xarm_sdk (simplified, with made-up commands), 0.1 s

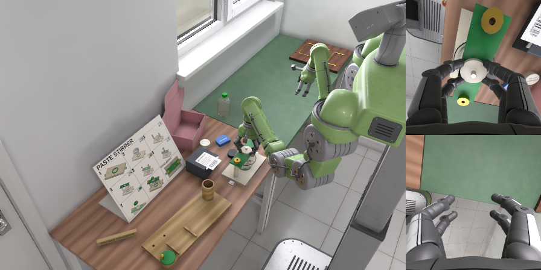R 386 -501 269, 24 -24 -94, 27 -91 30, 66, tips 19 -41 147, 18 41 147, -18 41 147, -18 -41 146. L 462 -86 125, 0 0 -100, 97 26 0, 32, tips 19 24 146, 18 -24 146, -18 -24 146, -18 24 146. Base. Camera -28 1017 1275, 41 -62 -67, -83 -56 0
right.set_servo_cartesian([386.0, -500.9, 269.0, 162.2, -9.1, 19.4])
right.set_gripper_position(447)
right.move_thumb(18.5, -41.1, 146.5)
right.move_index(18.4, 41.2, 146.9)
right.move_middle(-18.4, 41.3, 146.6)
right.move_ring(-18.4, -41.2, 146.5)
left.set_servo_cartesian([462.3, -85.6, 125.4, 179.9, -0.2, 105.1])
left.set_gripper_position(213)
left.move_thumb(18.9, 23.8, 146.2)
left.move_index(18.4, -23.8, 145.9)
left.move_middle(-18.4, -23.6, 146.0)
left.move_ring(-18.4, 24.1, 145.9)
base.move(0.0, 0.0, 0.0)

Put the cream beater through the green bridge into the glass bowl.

right.set_servo_cartesian([386.0, -500.9, 269.0, 162.1, -9.1, 19.4])
right.set_gripper_position(445)
right.move_thumb(18.5, -41.2, 146.5)
right.move_index(18.4, 41.4, 146.8)
right.move_middle(-18.4, 41.6, 146.7)
right.move_ring(-18.4, -41.5, 146.5)
left.set_servo_cartesian([461.6, -85.4, 125.4, 180.0, -0.1, 105.1])
left.set_gripper_position(115)
left.move_thumb(18.9, 18.8, 144.7)
left.move_index(18.9, -17.3, 143.9)
left.move_middle(-17.9, -17.1, 144.0)
left.move_ring(-17.9, 17.1, 143.9)
base.move(0.0, -0.1, 0.0)
